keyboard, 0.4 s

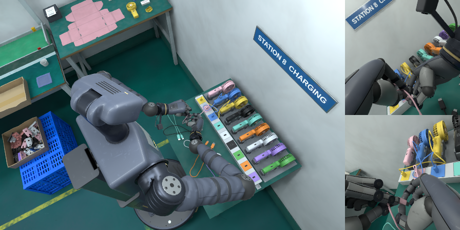R -60 1116 560, -61 31 73, 80 22 56, 0, tips 18 35 106, 18 57 108, 7 43 68, -10 40 61, -21 39 55. L -55 1074 544, 49 87 6, -85 49 -18, 0, tips 9 -41 124, 18 -45 123, 6 -44 66, -10 -41 59, -22 -41 54. Base. Camera 1224, -12 88 45, 99 14 0

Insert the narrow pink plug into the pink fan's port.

R> x1 middle 0 0 -4 ring 0 1 -4 little -1 1 -3 L> z6 thumb -1 17 1 index -4 -23 2 middle 0 1 8 ring 0 0 5 little 0 0 4
